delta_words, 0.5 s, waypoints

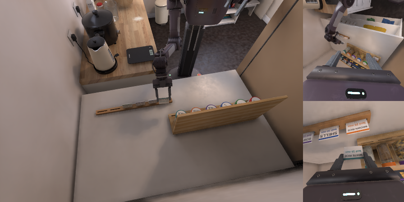R 41 752 443, 8 71 -70, 100 -5 6, 61. L 411 450 807, -47 76 -45, 84 54 5, 80. Base. Camera 862, -4 87 50, 100 4 0

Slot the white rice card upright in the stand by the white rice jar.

R right 69 down 31 near 58 tipaway 1 ccw 7 tipright 2 close 4 L right 0 tipaway 0 B501500500
